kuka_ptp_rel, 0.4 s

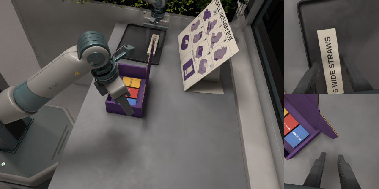R joints 28 7 -23 101 14 -105 -13, 646 -130 981, 31 6 -95, 61 -78 15, 30. L joints 46 31 -47 46 53 -75 -87, 684 429 818, 0 0 -100, -100 5 0, 58. Torso joints 919. Base. Camera 721 -516 1565, -4 61 -79, 99 16 7

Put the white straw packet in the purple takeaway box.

L: PTP_REL {A1 0.03, A2 -0.11, A3 0.00, A4 -0.26, A5 0.06, A6 0.05, A7 -0.17}
L: GRIP(37.0)
